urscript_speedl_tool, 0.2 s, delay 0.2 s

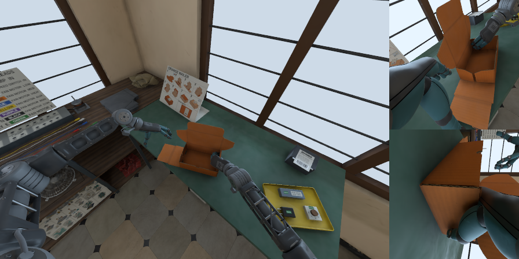R 143 696 366, 26 63 74, -94 -1 34, 5, tips 14 35 124, 21 54 124, 4 56 124, -12 56 121. L -199 591 412, 14 97 -19, -92 6 -40, 96, tips 15 23 117, 21 -115 120, 4 -117 119, -13 -118 115. Base. Camera 726, 0 76 65, 100 0 0

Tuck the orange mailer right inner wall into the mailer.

speedl(in_tool([0.021, -0.003, 0.018, 0.00, 0.00, 0.00]), a=5) # right
rq_move(255) # right
set_thumb([0.000, 0.000, 0.000]) # right
set_index([0.000, 0.000, 0.000]) # right
set_middle([0.000, 0.000, 0.000]) # right
set_ring([0.000, 0.000, 0.000]) # right
speedl(in_tool([0.000, 0.000, 0.000, 0.00, 0.00, 0.00]), a=5) # left
rq_move(0) # left
set_thumb([0.000, 0.000, 0.000]) # left
set_index([0.000, 0.000, 0.000]) # left
set_middle([0.000, 0.000, 0.000]) # left
set_ring([0.000, 0.000, 0.000]) # left
set_base([0.000, 0.000, 0.00])
